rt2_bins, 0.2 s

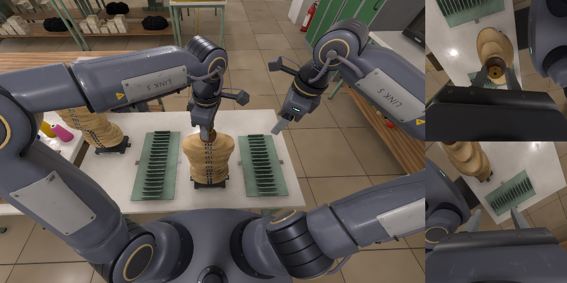R 359 -208 420, 7 14 -99, 88 -47 0, 66. L 359 1 385, 0 0 -100, -94 34 0, 41. Base. Camera 43 -4 789, 56 -2 -83, -3 -100 0

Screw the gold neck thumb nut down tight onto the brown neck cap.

0 128 128 128 128 128 128 103 128 128 128 128 128 128 252 128 128 128
